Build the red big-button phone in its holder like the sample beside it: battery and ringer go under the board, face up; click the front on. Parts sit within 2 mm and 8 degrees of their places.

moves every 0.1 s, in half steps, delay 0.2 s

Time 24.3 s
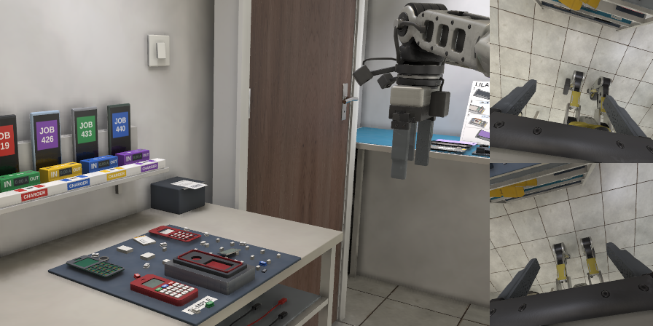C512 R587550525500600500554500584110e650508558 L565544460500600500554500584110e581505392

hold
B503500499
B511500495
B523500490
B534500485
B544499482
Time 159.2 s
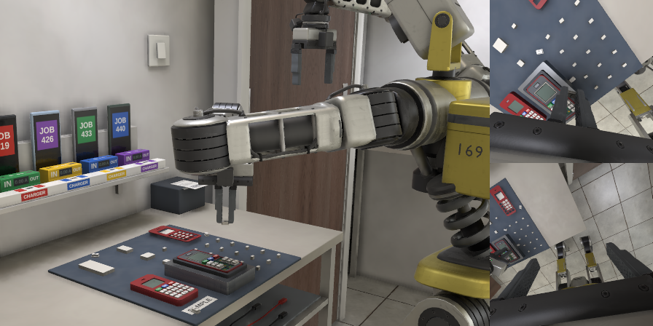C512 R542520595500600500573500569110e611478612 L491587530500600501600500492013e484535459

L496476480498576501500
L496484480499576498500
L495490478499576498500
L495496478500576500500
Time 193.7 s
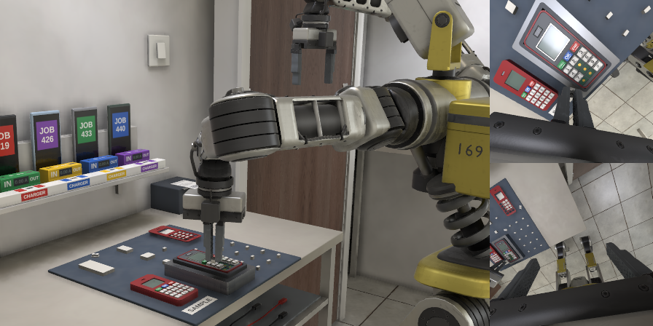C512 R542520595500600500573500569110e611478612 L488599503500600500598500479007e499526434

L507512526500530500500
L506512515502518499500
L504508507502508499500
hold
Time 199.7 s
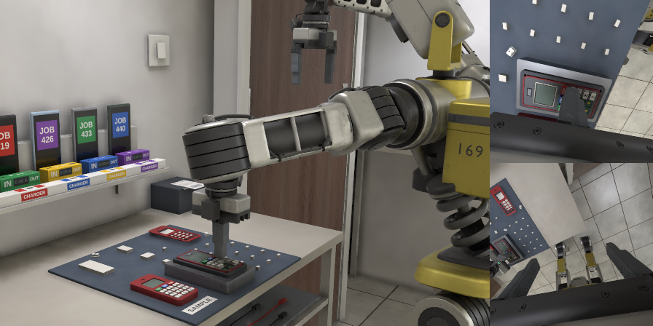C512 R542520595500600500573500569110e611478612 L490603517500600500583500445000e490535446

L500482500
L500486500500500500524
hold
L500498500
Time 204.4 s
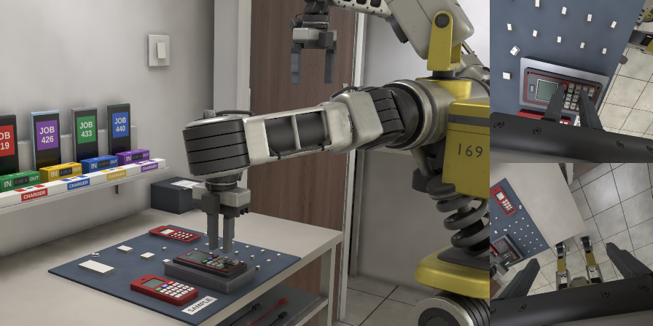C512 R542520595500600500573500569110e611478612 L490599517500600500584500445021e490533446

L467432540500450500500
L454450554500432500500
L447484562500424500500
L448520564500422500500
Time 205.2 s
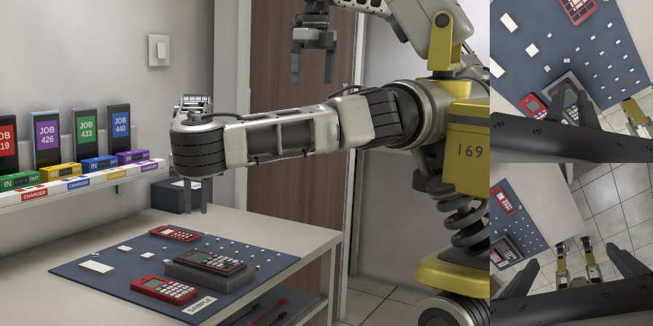C512 R542520595500600500573500568110e611478612 L475588535501600500598499519021e483538464

L494566506
L496546502501498502500
L500524500
L502508499500500500500
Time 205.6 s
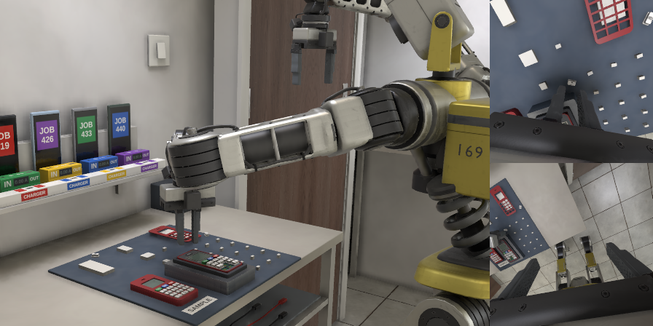C512 R542520595500600500573500569110e611478612 L471606539500600500592500538021e483544469

L500500500
hold
L500500500
L500506500
L500512500
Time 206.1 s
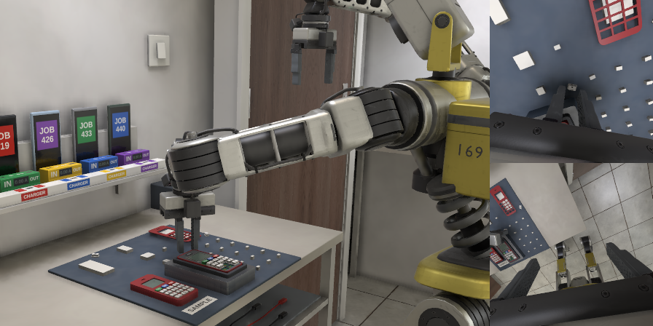C512 R542520595500600500573500569110e611478611 L471609540500600500592500539021e483545469

L500514500
L500512500
L500510500
L500508500
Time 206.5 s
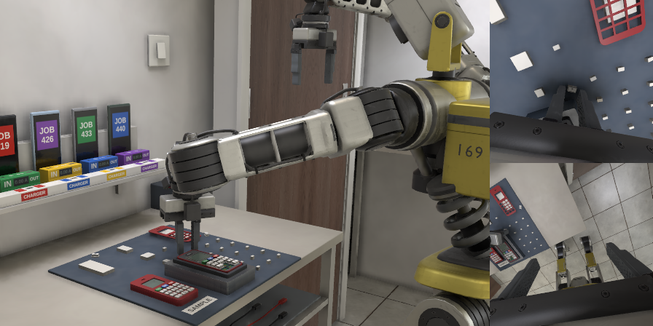C512 R542520595500600500573500569110e611478611 L471611540500600500592500539021e483546469

hold
L500500500500500500490
hold
hold
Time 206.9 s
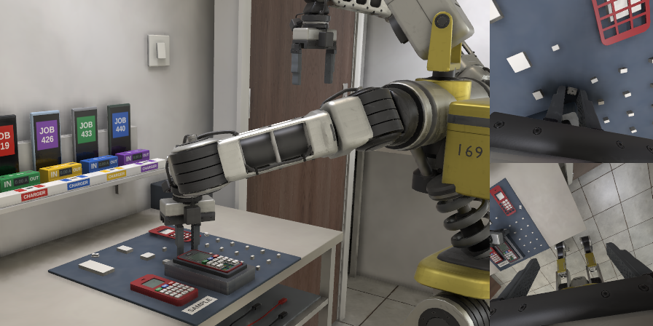C512 R542520595500600500573500569110e611478611 L471613540500600500592500539021e483546469

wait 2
L500494500
L500484500
L500470500
L501456497500498500500
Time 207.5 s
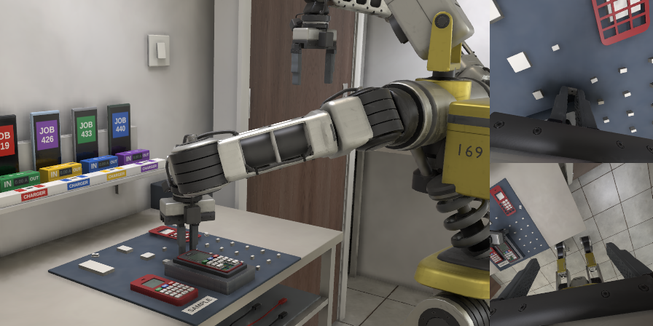C512 R542520595500600500573500569110e611478611 L471612540500600500592500539013e483546469

L505438493500496500500
L510422485500492500500
L520410469500486500500
L529408453500478500500
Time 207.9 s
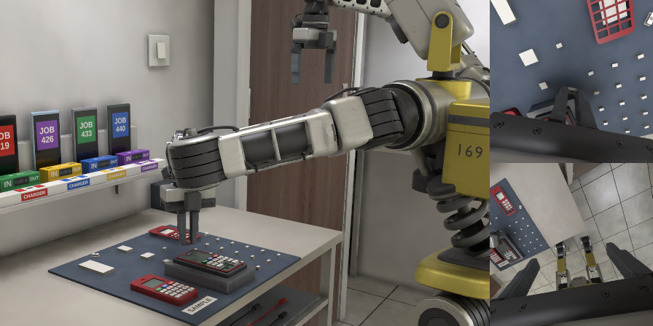C512 R542520595500600500573500568110e611478611 L471603539500600500592500540013e483543468

L542422435500470500500
L551444421499462498500
L556478409499456498500
L560512407499456498500
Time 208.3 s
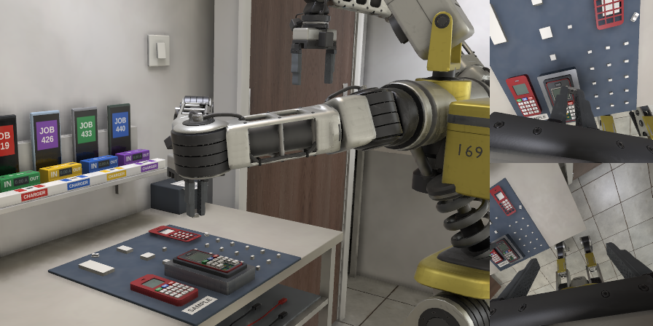C512 R542520595500600500573500569110e611478612 L477584529499600501584500554013e485536457

L552546418499462498500
L541570436499468498500
L528576458499480498500
L515568476500490500500
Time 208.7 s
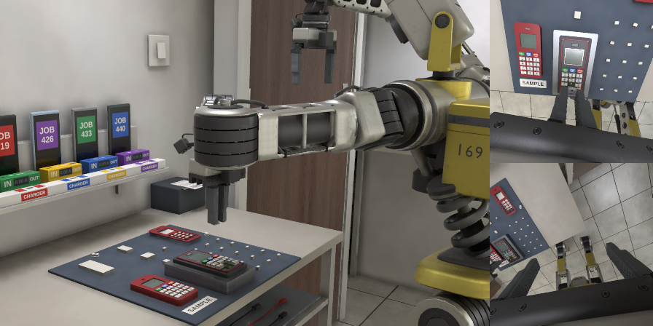C512 R542520595500600500573500569110e611478612 L489585511499600500564500577013e495528439

L506552490500496500500
L501536497500498500500
L500518500
hold
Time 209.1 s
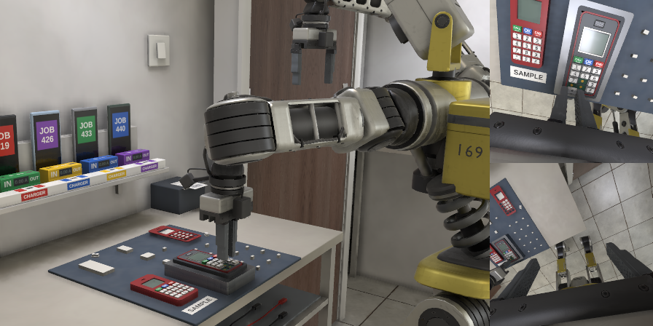C512 R542520595500600500573500568110e611478612 L493600504500600500556500583013e498526435

hold
hold
L498502501
L498504501
L500506500
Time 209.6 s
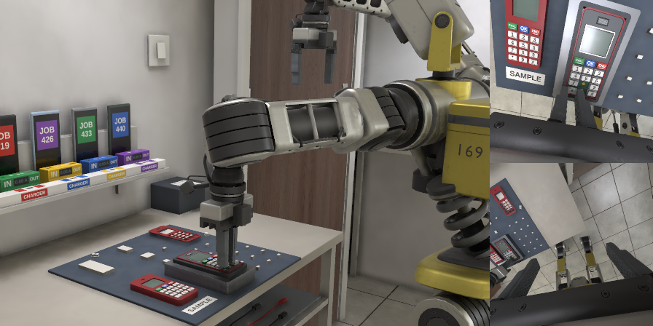C512 R542520595500600500573500568110e611478611 L493602504500600500556500583013e498527435

L500506500
L500506500
hold
L500502500
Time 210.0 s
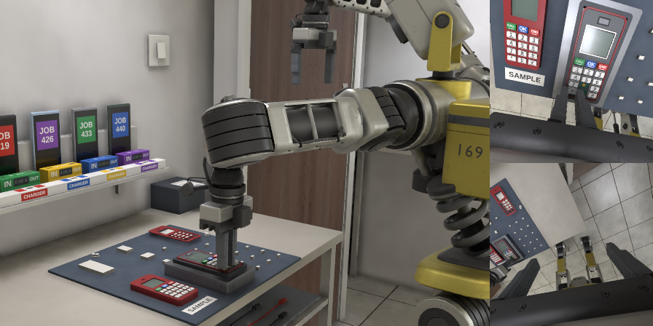C512 R542520595500600500573500568110e611478611 L493603504500600500556500583013e498527435

L500504500
hold
L500504500
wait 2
L500502500
L500498500
L501496502
hold
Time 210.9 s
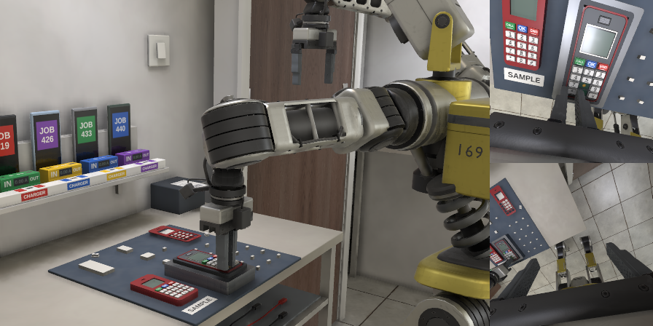C512 R542520595500600500573500569110e611478612 L493604504500600500556500583013e498527435

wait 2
L499502498
hold
L500504500
L500504500
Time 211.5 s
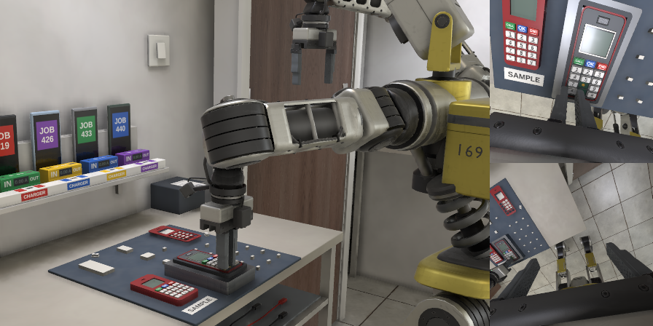C512 R542520595500600500573500568110e611478611 L493603505500600500556500583013e498527435

hold
hold
hold
hold
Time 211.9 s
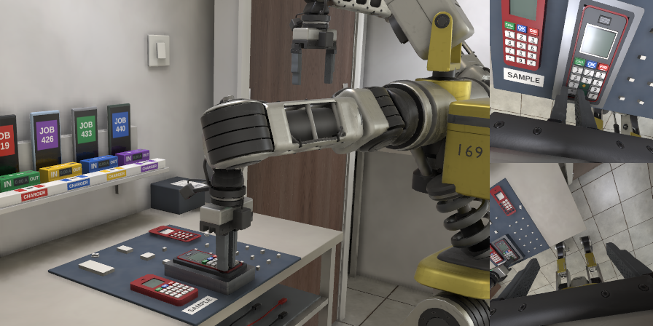C512 R542520595500600500573500569110e611478611 L493604504500600500556500583013e498527436

hold
hold
L500500500500500500504
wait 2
L500496500
L498488501
L484480508501496502500
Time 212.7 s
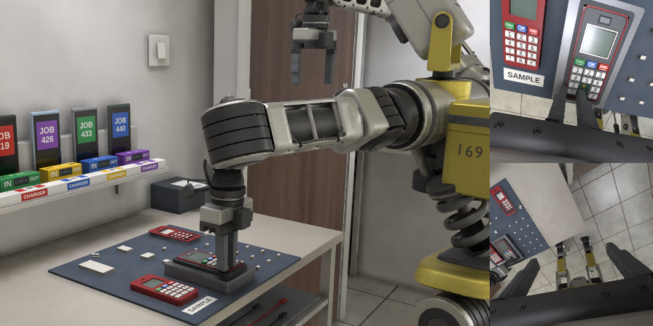C512 R542520595500600500573500569110e611478611 L493604504500600500556500583017e498527436

L462476518500492504500
L437478531499488507500
L417484539500484509500
L401488548503480510500
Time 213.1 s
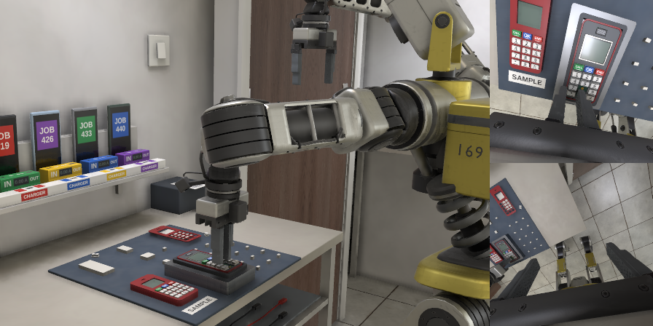C512 R542520595500600500573500568110e611478611 L489600506498600500553501585017e497528436

L390494553504478512500e464524555
L387498555503478514500
L384500554503478514500
L386506554505478513500
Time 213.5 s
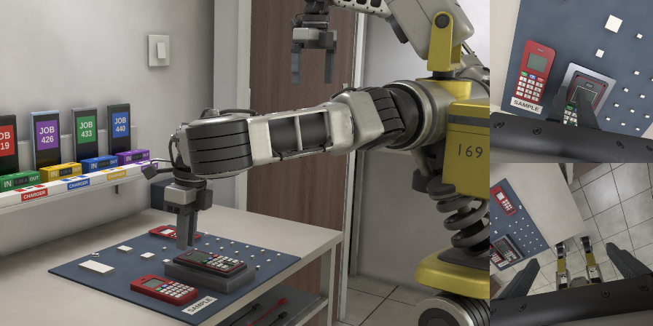C512 R542520595500600500573500569110e611478611 L469597516492600501541503591017e490534446

L386510554505478513500
L387516555505478513500
L388522554506478515500
L403528547507482512500
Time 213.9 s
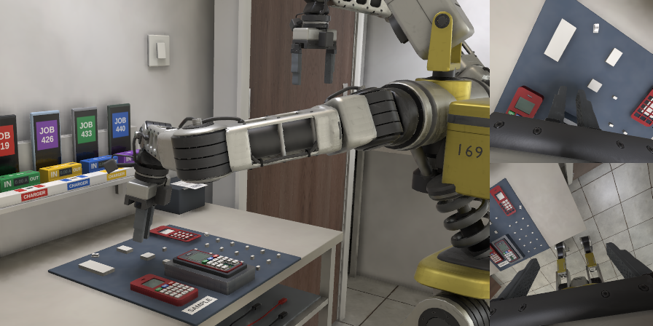C512 R542520595500600500573500569110e611478612 L445598528483598501525503597017e484539461

L422532537506486511500
L447534524505490509500
L469532514
L485522506500498504500
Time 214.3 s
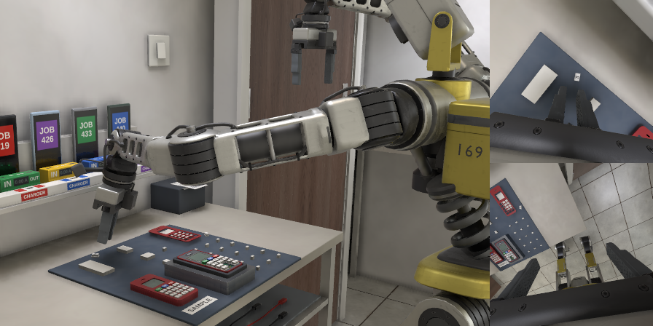C512 R542520595500600500573500568110e611478612 L424604538475597502511501599017e481544479

hold
hold
L500500500500500500500
hold
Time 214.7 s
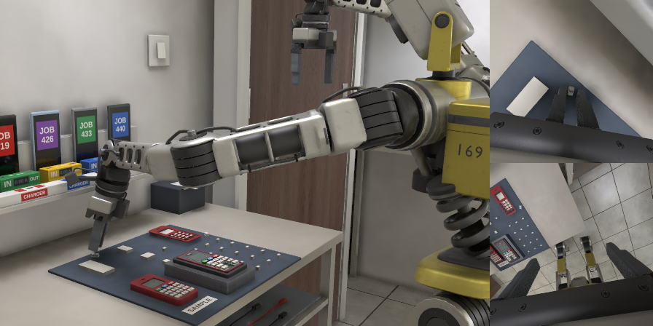C512 R542520595500600500573500568110e611478612 L420609540472596502508500600017e481546484

L500500500
L500504500503500496500
L498510501506500494500
L496514502504500495500e502498504
L496514500
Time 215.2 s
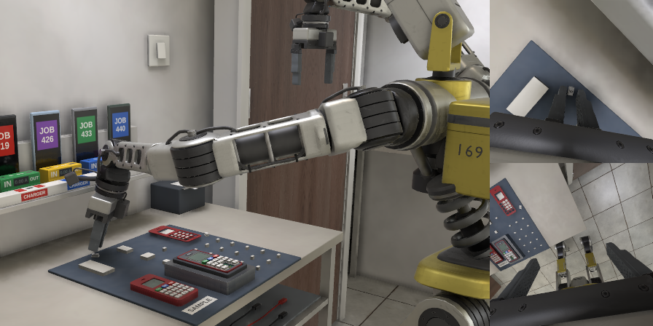C512 R542520595500600500573500568110e611478612 L420609540473596502508500600017e481546484

L498508501
L500508500
hold
L498502501500500500491
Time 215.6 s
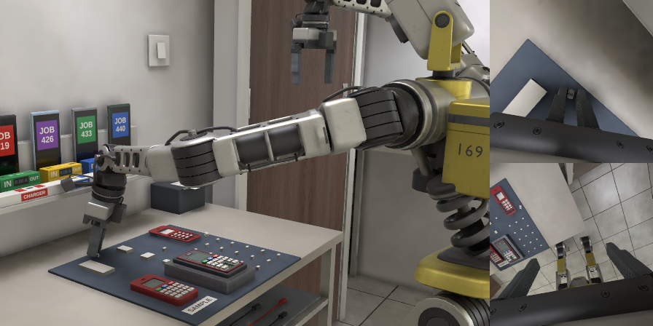C512 R542520595500600500573500568110e611478612 L419611540475597505508497600017e481547485

hold
L500500500500500500497
hold
hold
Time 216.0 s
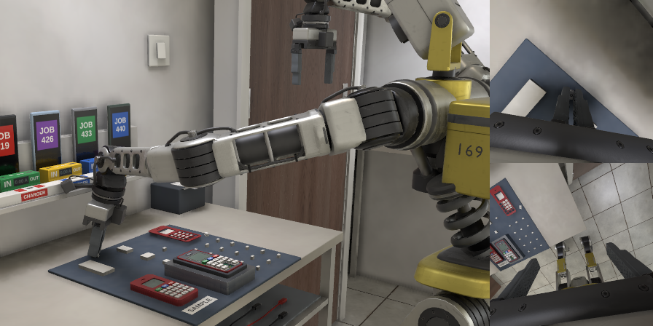C512 R542520595500600500573500568110e611478612 L419612540475597505508497600008e481547485

L500494500
L500486500
L505474497500498500500
L517466493
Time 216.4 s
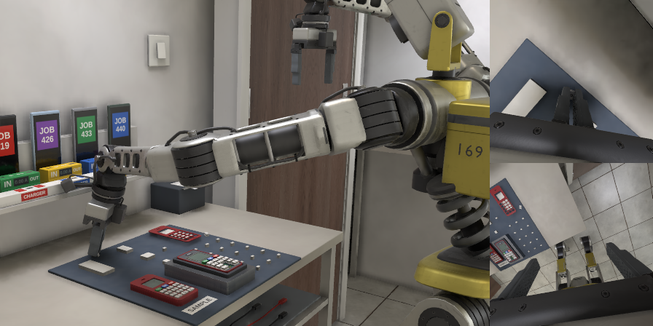C512 R542520595500600500573500568110e611478612 L419611540475597504508498600007e481547485

L535460486502496499500
L557460475501490497500
L581466464498482496500
L598472459498476496500
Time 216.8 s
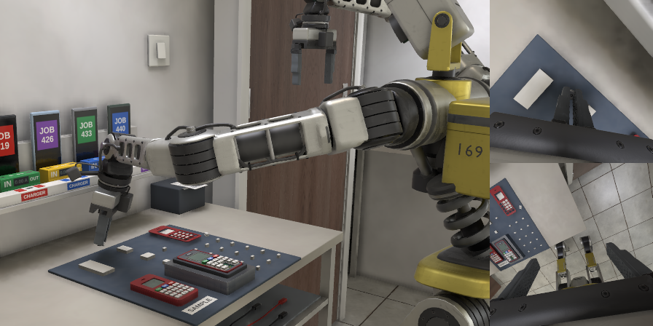C512 R542520595500600500573500568110e611478612 L425604538475597504506497600007e481544479

L605480456500470496500
L607484455500464496500
L607490455498458496500e515478447
L609494454496454497500
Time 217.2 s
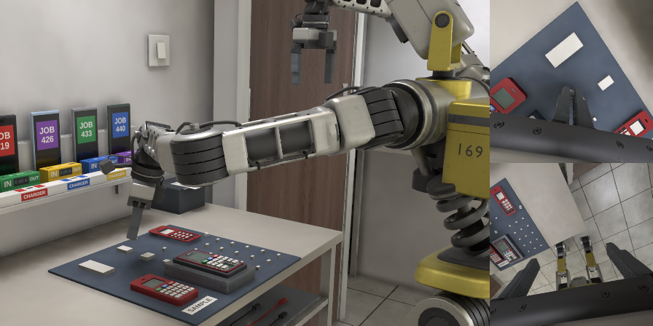C512 R542520595500600500573500568110e611478612 L445598529477597499487497599007e483541463

L609498454496450497500
L609500454496446497500
L607504455496444500500
L603508455496444502500
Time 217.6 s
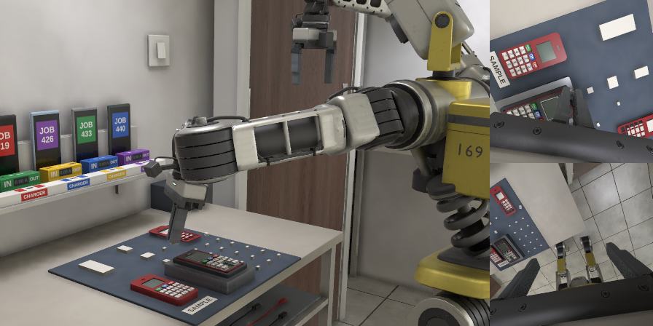C512 R542520595500600500573500568110e611478612 L465596520479597491458499591007e487537454

L590514461496450502500
L574516468495458503500
L552518479496470500500
L532518488497482499500
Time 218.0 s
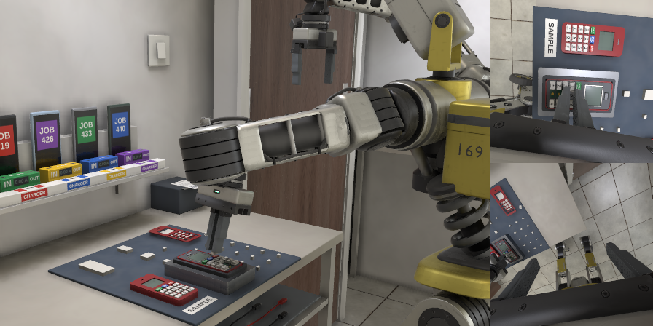C512 R542520595500600500573500569110e611478612 L488598510483597481424500565007e489537450

L515512494498490501500
hold
hold
L500504500
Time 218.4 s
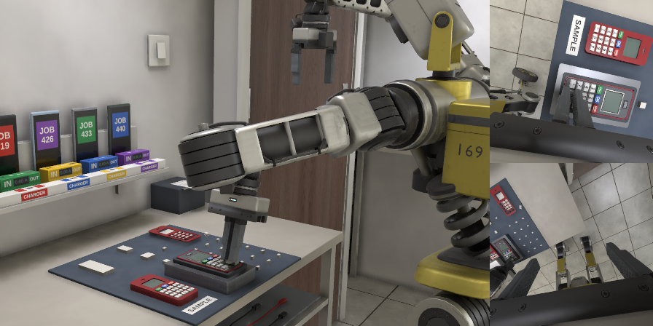C512 R542520595500600500573500569110e611478612 L494601508484596477417500555007e488539450

L500506500
L500508500
L500508500
L500508500
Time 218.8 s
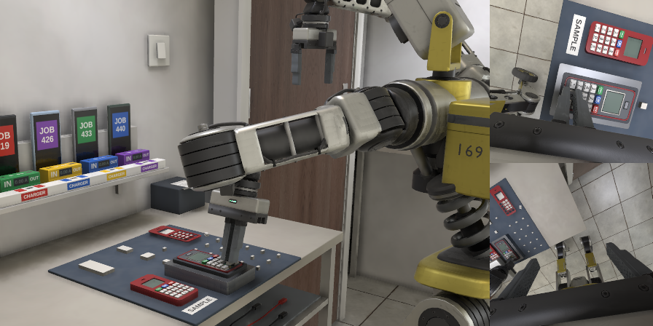C512 R542520595500600500573500569110e611478612 L494602508484596477417500555007e488539450

L500506500
L500504500
hold
hold
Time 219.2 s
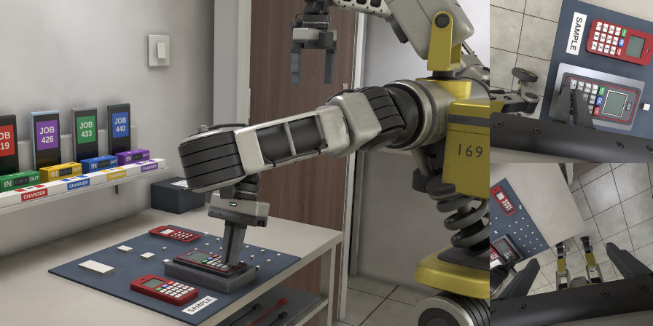C512 R542520595500600500573500568110e611478612 L494603508484596477417500555007e488540451

L500502500500500500504
hold
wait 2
L500496500
L500490500
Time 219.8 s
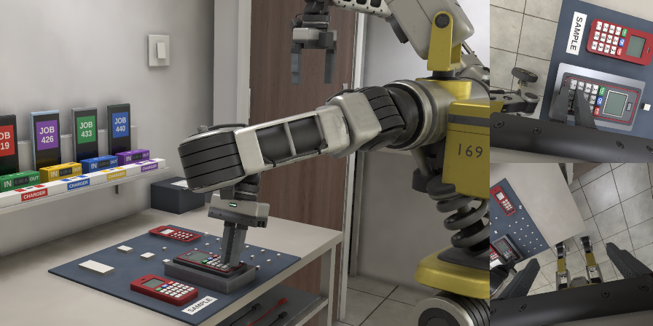C512 R542520595500600500573500568110e611478612 L494604508484596477417500555011e488540451

L497482511501504497500
L493476529503508496500
L488478554503514494510
L483484575504518491500
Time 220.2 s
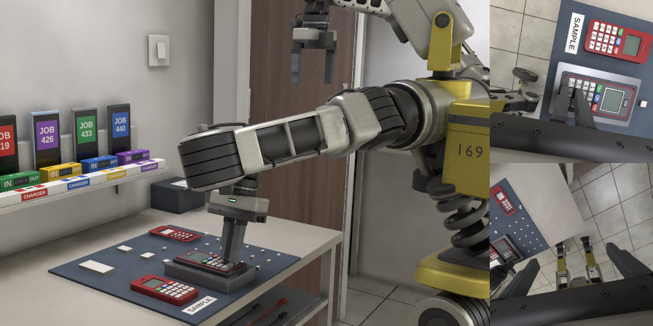C512 R542520595500600500573500568110e611478612 L494601509485596477418501557011e488539451

L479488593506524490500e477518571
L476492605508528489500e479516584
L475498611508528489500e482516586
L475502611508528489500
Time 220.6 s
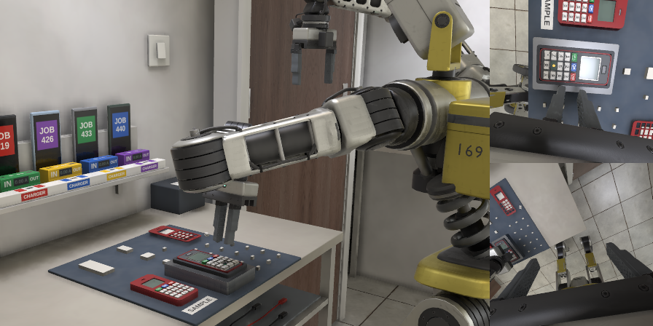C512 R542520595500600500573500569110e611478612 L490597526489598483427503569021e484543462

L475506611508528489500
L475510611509530491500
L477516610511530492500
L476522608511528492500
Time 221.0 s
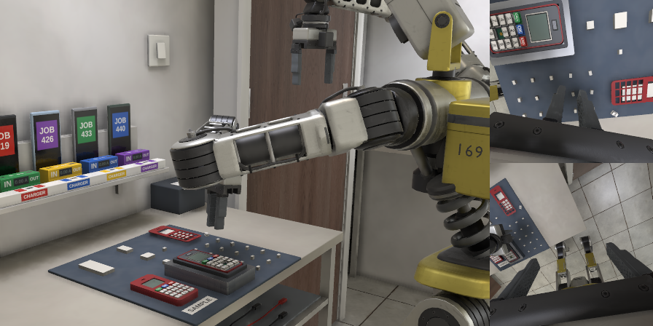C512 R542520595500600500573500568110e611478612 L485598547494599489441505581021e481547481

L477528598511526494500
L481532580509520495500
L486534555508514498500
L491534530504508500500
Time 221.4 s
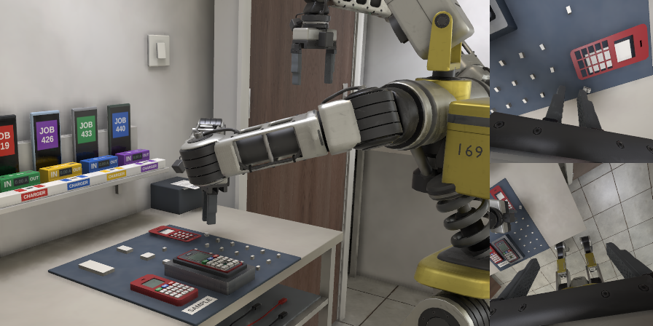C512 R542520595500600500573500568110e611478612 L480603572499600497462502592021e484549500

L496526514
hold
L500504500
hold
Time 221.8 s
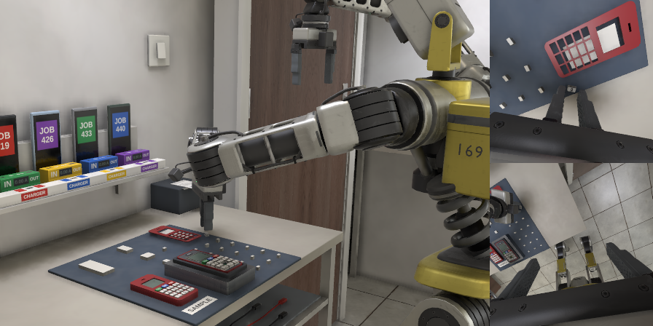C512 R542520595500600500573500569110e611478612 L478609578500600499466501594021e486552507

hold
hold
L500506500
L501512502
L501514502
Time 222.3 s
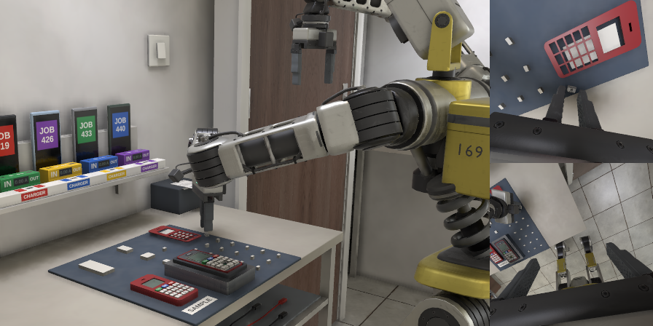C512 R542520595500600500573500569110e611478612 L479609578500600500466500594021e486552506

L500512500
L500510500e499496498
L500506500
L498502501
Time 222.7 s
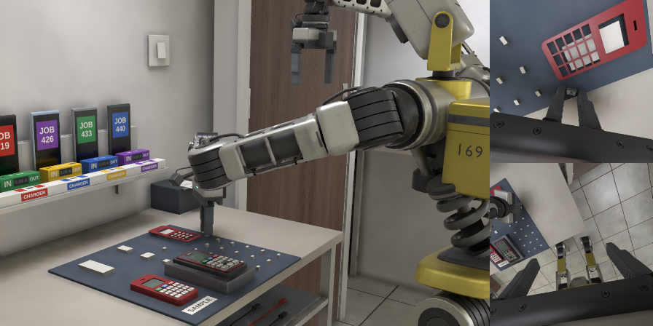C512 R542520595500600500573500568110e611478612 L479612578500600500466500594021e487553507

L500502500500500500490
L500500500
hold
hold
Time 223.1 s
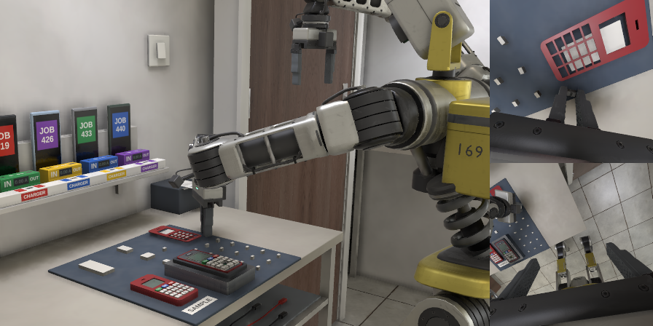C512 R542520595500600500573500568110e611478612 L479613578500600500466500594016e487552507

hold
L500494500
L499486498
L503472492500504500500
L506464481500508500500
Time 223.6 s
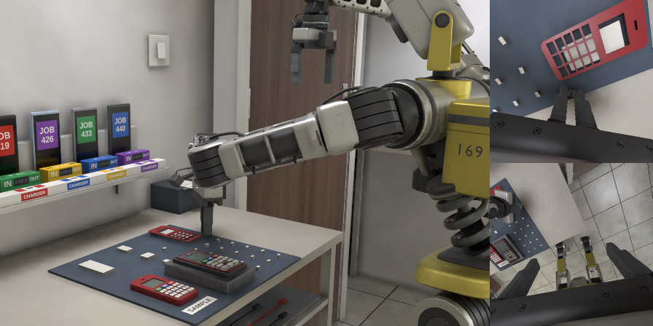C512 R542520595500600500573500568110e611478612 L479612578500600500466500594013e487552507

L509460457500516500500
L513460434500526500500
L516464410499536498500
L522472396499542498500
